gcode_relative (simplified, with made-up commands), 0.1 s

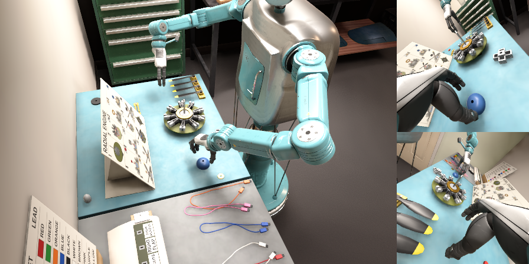R 457 -241 113, 0 0 -100, 26 97 0, 81, tips 15 -1 125, 21 95 125, 4 95 125. L 391 224 58, 1 -1 -100, -51 86 -2, 65, tips 15 -7 125, 21 -87 126, 4 -87 125. Base. Camera 627 930 962, -20 -66 -72, -96 27 2

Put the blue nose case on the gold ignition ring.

T1 G91 G1 X0.0 Y0.0 Z0.0 A0.0 B0.0 C0.0 S81.9
T2 G91 G1 X1.0 Y0.1 Z-7.3 A0.0 B0.0 C0.0 S65.1
